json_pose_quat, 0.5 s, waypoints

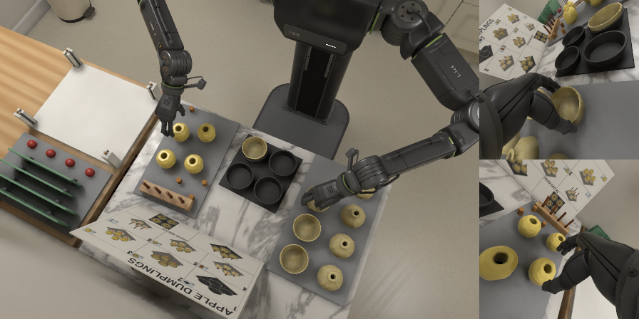R 501 -288 96, 0 0 -100, 100 0 0, 64, tips 13 1 104, 20 78 106, 5 78 105, -8 34 56, -17 32 50. L 521 195 49, 0 0 -100, -64 77 0, 73, tips 13 1 105, 20 -84 105, 5 -84 105, -8 -34 54, -18 -33 49. Base. Camera 839 145 1017, -31 -20 -93, -44 90 -5
{"right": {"position": [0.501, -0.288, 0.096], "rotation": [0.001, -0.707, -0.707, 0.001], "gripper": 0.064, "thumb": [0.013, 0.001, 0.104], "index": [0.020, 0.078, 0.106], "middle": [0.005, 0.078, 0.105], "ring": [-0.008, 0.034, 0.056], "little": [-0.017, 0.032, 0.050]}, "left": {"position": [0.521, 0.195, 0.049], "rotation": [0.001, -0.343, 0.939, 0.001], "gripper": 0.073, "thumb": [0.013, 0.001, 0.105], "index": [0.020, -0.084, 0.105], "middle": [0.005, -0.084, 0.105], "ring": [-0.008, -0.034, 0.054], "little": [-0.018, -0.033, 0.049]}, "base": [0.000, 0.000, 0.000]}

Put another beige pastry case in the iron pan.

{"right": {"rotation": [0.000, -0.707, -0.707, 0.001], "index": [0.020, 0.077, 0.106], "middle": [0.005, 0.077, 0.105], "little": [-0.018, 0.033, 0.049]}, "left": {"position": [0.514, 0.180, 0.080], "gripper": 0.056, "thumb": [0.013, -0.005, 0.106], "index": [0.020, -0.079, 0.106], "middle": [0.005, -0.080, 0.105], "ring": [-0.008, -0.034, 0.051], "little": [-0.017, -0.033, 0.046]}}
